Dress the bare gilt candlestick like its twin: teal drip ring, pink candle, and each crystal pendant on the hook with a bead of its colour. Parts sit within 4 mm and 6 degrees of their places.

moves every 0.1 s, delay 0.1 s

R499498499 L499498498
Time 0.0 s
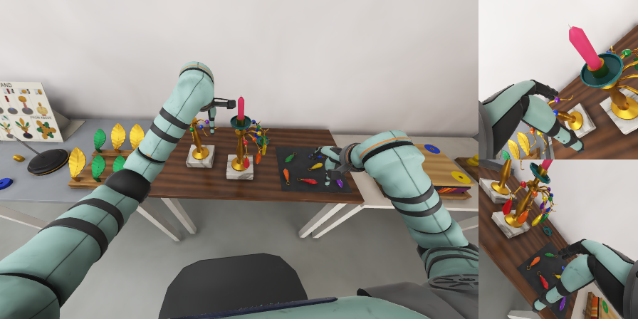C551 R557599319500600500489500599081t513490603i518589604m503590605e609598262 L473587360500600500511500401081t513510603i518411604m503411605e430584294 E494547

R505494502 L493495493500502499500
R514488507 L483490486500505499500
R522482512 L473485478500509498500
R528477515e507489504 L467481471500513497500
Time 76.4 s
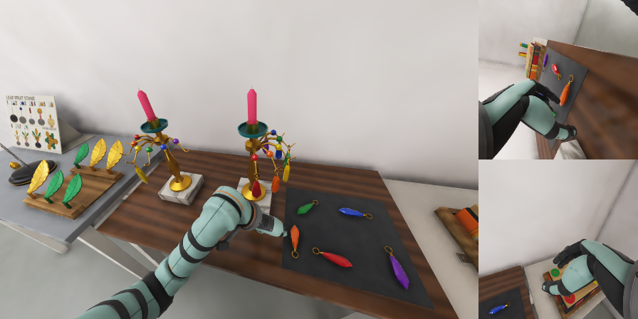C540 R611507268477582552591500541036t512515605i518563606m504564606e617521183 L514613305512589543404500529033t513492604i513430605m505464563e438620271 E515525

L532506499502497498500e509488516
L517503500502499498500e503493510
Le501498503
L500499499
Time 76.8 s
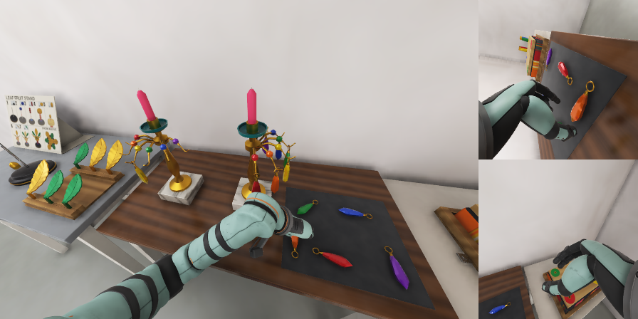C540 R610507268477583552591500541036t512515605i518563606m504564606e617521183 L529615305511588546403500524033t513492604i513430605m505464563e443615277 E515525

hold
Lt500496500i500502500
L500504500500499500500t500494500i500505500
L501510500
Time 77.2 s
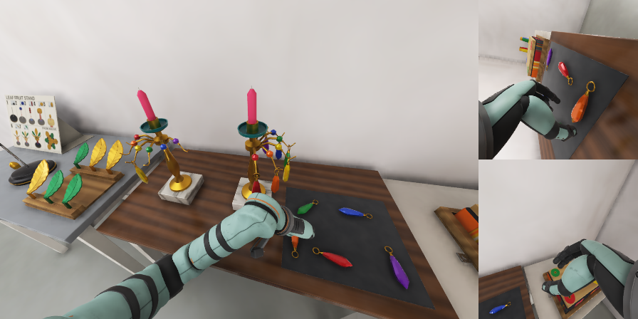C540 R610507268477582552591500541036t512515605i518563606m504564606e617521183 L529615305512588546403500524033t513492604i513430605m505464563e443615277 E515525

L501512499t500495500i500505500
L500511499t500496500i500505500
L499511499t500496500i500505500
L499509499t500496500i500506500
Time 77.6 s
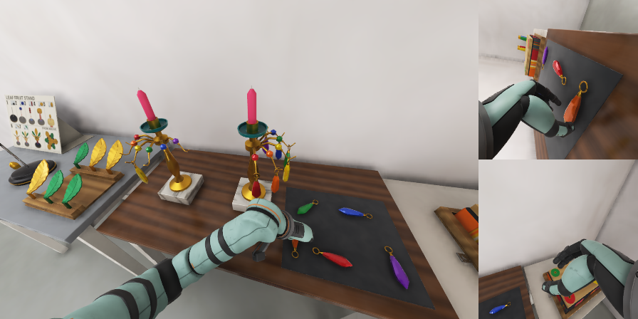C540 R610507268477582552591500541036t512515605i518563606m504564606e617521183 L530620305511588546403500524024t513486604i513436605m505464563e442617275 E515525

L499505499t500496500i500506500
Lt500496500i500506500
Lt500496500i500506500
Lt500496500i500507500
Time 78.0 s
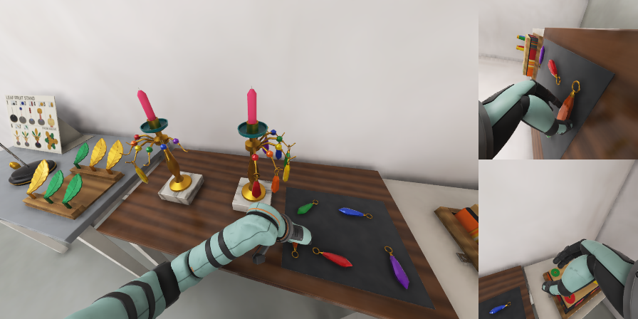C540 R610507268477582552591500541036t512515605i518563606m504564606e617521183 L530624305512588546403500524016t512481604i512443606m506464563e441618274 E515525

Lt500495500i501507500
Lt501500500i501505499
Lt501495499i502508498m500500499
Lt501489497i502513495m500500497
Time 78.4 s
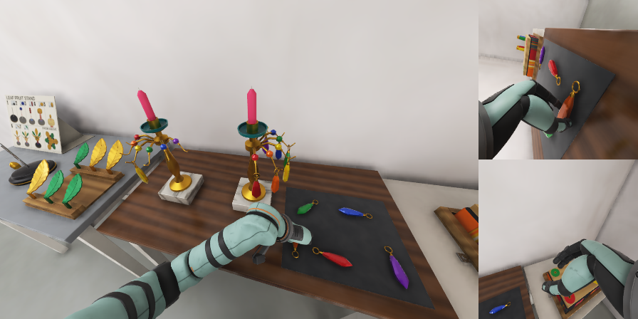C540 R610507268477582552591500541036t512515605i518563606m504564606e617521183 L530624305512588546403501524012t512479605i512446606m506464563e441618274 E515525

Lt501485496i502515495
Lm500500497
Li502514495m500500497
Lt502485496
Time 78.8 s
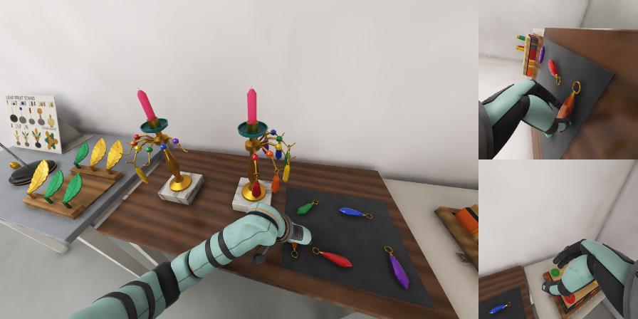C540 R610507268477582552591500541036t512515605i518563606m504564606e617521183 L530624305512588546403500524010t512478604i513448606m506464559e441618274 E515525

Lm500500497
hold
L499498500
L498489500500499500500m500500498
L494480500498498499500t501488497i502512496m500500498
L480478499492493498500t500492498i501508498m500500498
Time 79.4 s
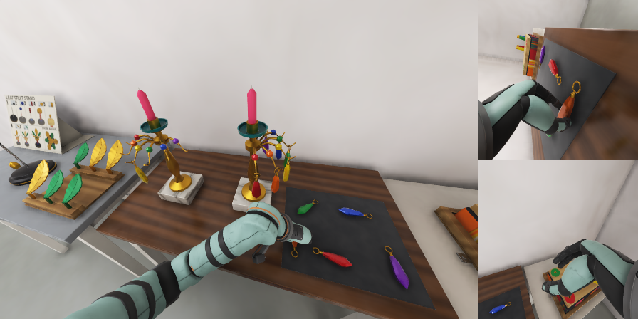C540 R610507268477582552591500541036t512515605i518563606m504564606e617521183 L530622305511588546403500523010t513478604i513448605m506463555e442617274 E515525

L464481500485487496500t500493498i501507498m500499499
L454488502482484494500t500491498i501508498e472506491
L450494503480482493500t501490498i502510497e467507486
L448495503480481493500t501488497i502511496e462505485
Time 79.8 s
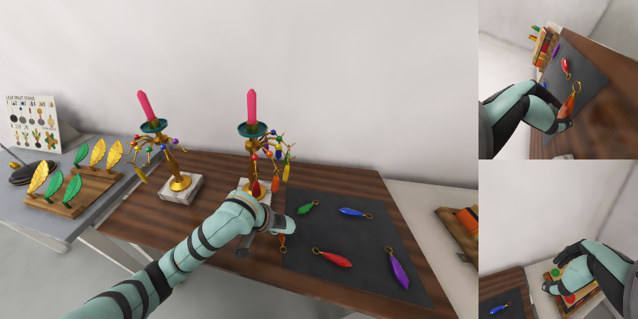C540 R610507268477582552591500541036t512515605i518563606m504564606e616521183 L519615305510594533401508509011t513479604i513447606m506463554e434618274 E515525

L446495503481480493500t501487497i502513496m500500499e460503484
L446494502481480492500t502486496i502514495e458501482
L446492501482481492500t502485496e458498480
L445491501483481492500e459495477
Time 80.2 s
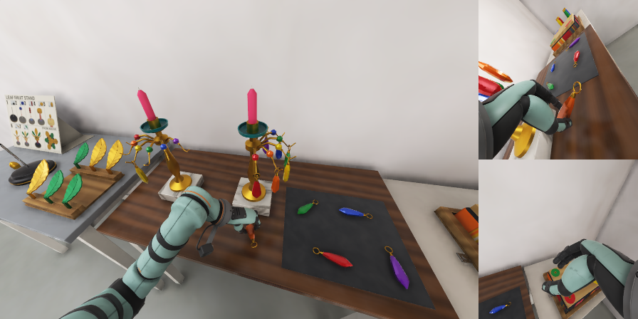C540 R611507268477582552591500541036t512515605i518563606m504564606e617521183 L493613305518598505406519472011t513478604i513448605m506463553e416619266 E515525

L446490501484481492500e461493475
L446489501486481492500e463491474
L446488502487481493500e466490473
L447487504487481493500e469488474
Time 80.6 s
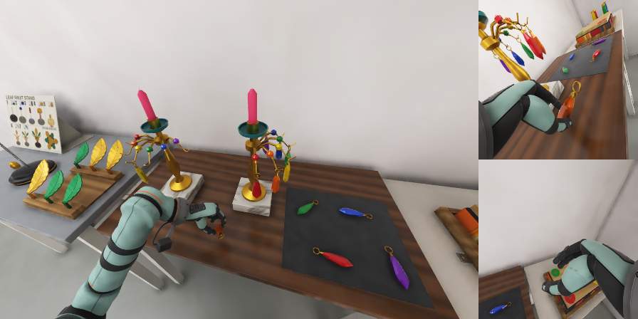C540 R611507268477582552591500541036t512515605i518563606m504564606e617521183 L470609305531594489421520442011t513478604i513448605m506463553e399617254 E515525

L447487505488480493500e472487475
L447487506489480493500e475487476
L448487508490479494500e479486479
L448486510491479495500e482486482
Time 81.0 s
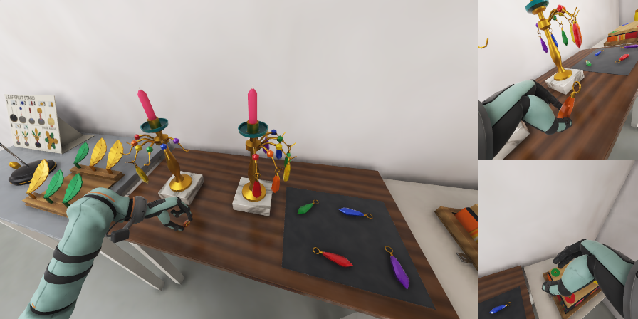C540 R611507268477582552591500541036t512515605i518563606m504564606e617521183 L448603307546587484444514418011t513478604i513448605m506463553e387611243 E515525

L449486512492478495500e483486486
L450485514493477496500e485486490
L451484516493477496500e486485494
L452483517494477496500e488485497
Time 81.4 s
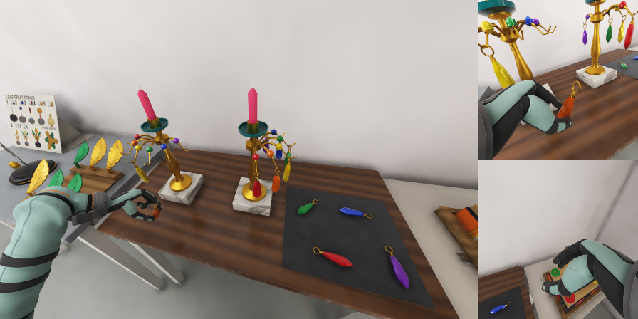C540 R611507268477582552591500541036t512515605i518563606m504564606e617521183 L426597313557582491475506403011t513478604i513448605m506463553e379605236 E515525

L454482519496476496500e489486500
L457479521497475496500e490486504
L460476523498474496500e491486508
L466471525500474496500e491485512
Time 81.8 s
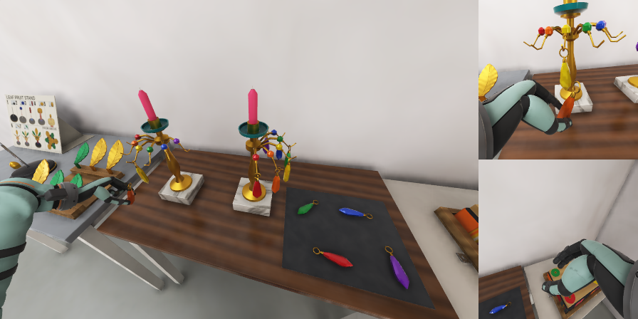C540 R611507268477582552591500541036t512515605i518563606m504564606e617521183 L406589322563577506511499401011t513478604i513448605m506463553e374599236 E515525

L473469526502476495500
L487475526503480495500
L500484524502486496500
L502492514501493498500
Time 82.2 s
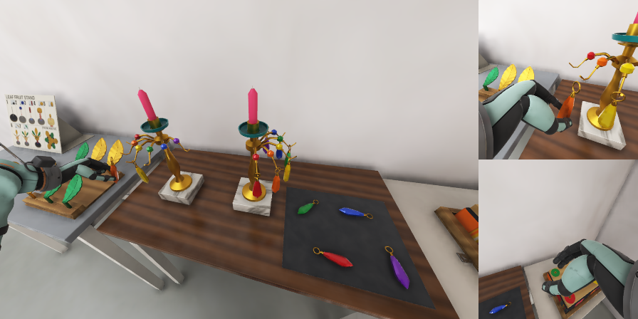C540 R611507268477583552591500541036t512515605i518563606m504564606e617521183 L395579333563573526541498409011t513478604i513448605m506463553e371592242 E515525

L501496504501497500500
L500498499t501489497i501510497
L500498498501500500500t501493499i501506499
Lm500500501
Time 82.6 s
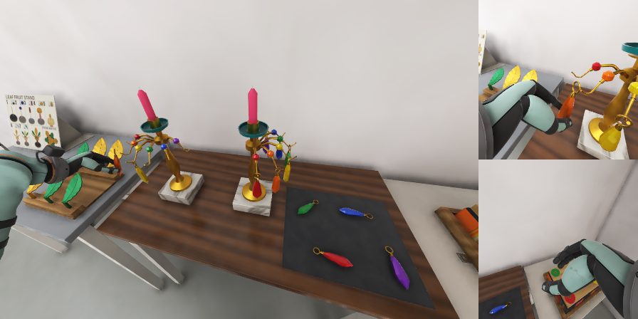C540 R611507268477583552591500541036t512515605i518563606m504564606e617521183 L395576338562571533550498413011t513478604i513448605m506463553e371591245 E515525

L500499500501500500500i501507498
L502501501503500498500i501508498m500500502
L505503502505500496500
L506504503506499496500
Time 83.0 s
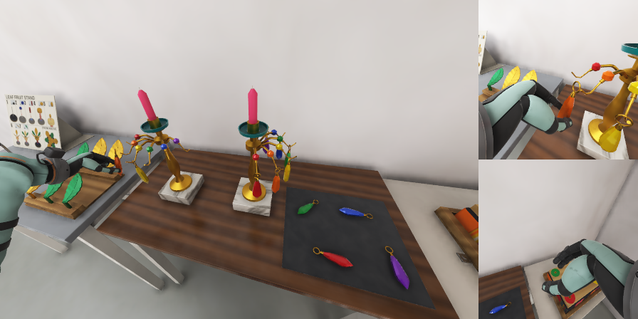C540 R611507268477583552591500541036t512515605i518563606m504564606e617521183 L396576338562570535549499413011t513478605i513447606m506463553e372593245 E515525

L507504503505499495500e513518502
L507504502504500495500e513516503
L507505503503500495500
L507506503503500495500
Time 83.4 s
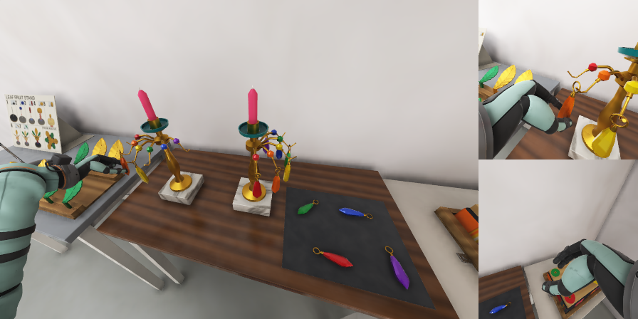C540 R611507268477582552591500541036t512515605i518563606m504564606e617521183 L399579340567562541550502413011t513478605i513447606m506463555e377600245 E515525

L507505503503500494500
L506504503503500494500
L505503502504500494500
L505501502504500494500
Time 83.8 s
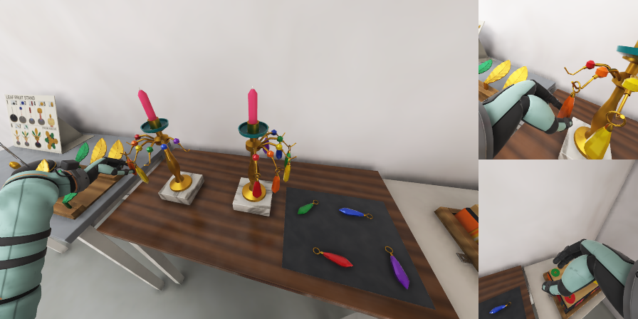C540 R611507268477583552591500541036t512515605i518563606m504564606e617521183 L402582342572554543550502414011t513478605i513447606m506463555e382606245 E515525

L505500502503500494500
L503502501502500496500
L501503499
hold
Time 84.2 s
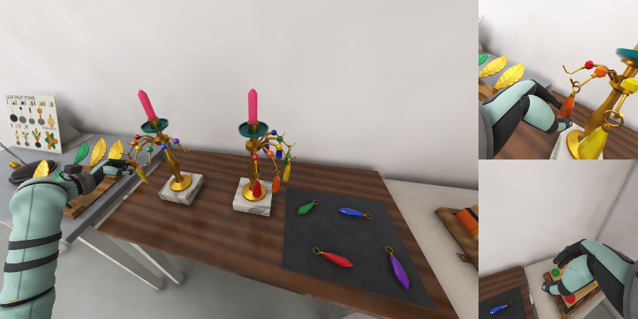C540 R611507268477583552591500541036t512515605i518563606m504564606e617521183 L404583344576546545550502414011t513478605i513447606m506463555e386610245 E515525

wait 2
Lt500496499i500504499
Lt499500500i500501500
Lt500501500i500499500
Lt500502500i500498500
Lt500502500i500498500
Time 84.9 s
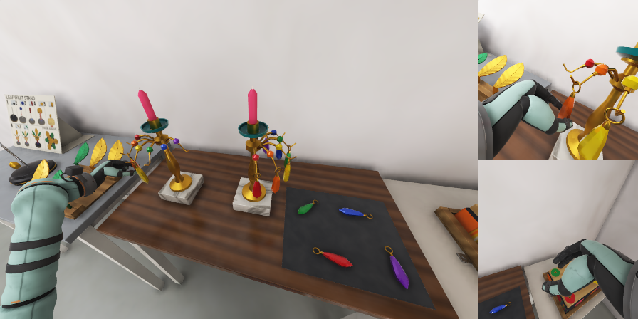C540 R611507268477582552591500541036t512515605i518563606m504564606e617521183 L404583344576546546550502414014t513480605i513446606m506463555e386610245 E515525

Lt500503500i500497500
Lt500507500i500491500m500501502
Lt500505500i500492499m500501504
Lt500502500m499500505
Lm499500505
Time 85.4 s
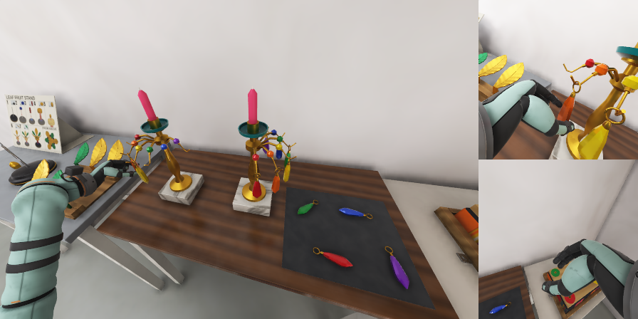C540 R611507268477583552591500541036t512515605i518563606m504564606e617521183 L404583344576546546550502414021t513485605i513439606m506463556e386610245 E515525

hold
Lm500500502
hold
hold
L492497495
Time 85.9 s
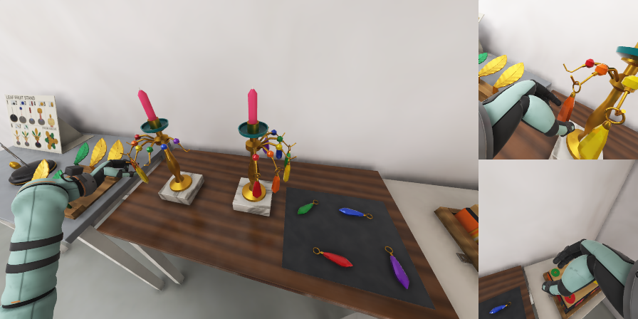C540 R611507268477583552591500541036t512515605i518563606m504564606e617521183 L404583344576546546550502414023t513485605i513436605m505464562e386610245 E515525

L485494489
L488484481e491494489
L497475474
L506467470
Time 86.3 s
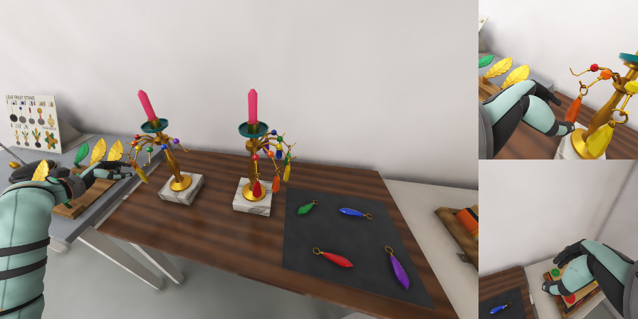C540 R611507268477583552591500541036t512515605i518563606m504564606e617521183 L400582340576546546551502414023t513485605i513436605m505463562e384608241 E515525

L513462470
L519461473499501500500e480477494
L523460477e480472501
L526459482499501500500e478466507
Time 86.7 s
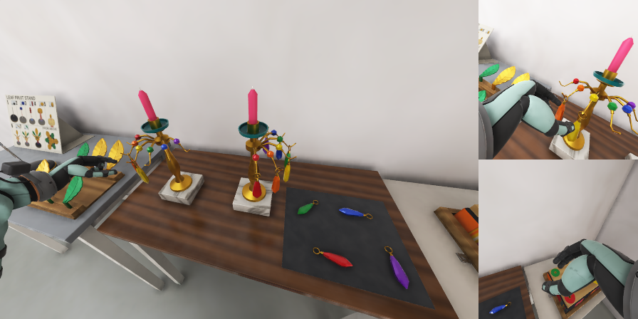C540 R611507268477582552591500541036t512515605i518563606m504564606e617521183 L405565327576546545551501414023t513485605i513436605m505463562e375600236 E515525

L527460487499501501500e479460512
L523465490e484463512
L517472492e490471510
L509484494500500500500e495484506
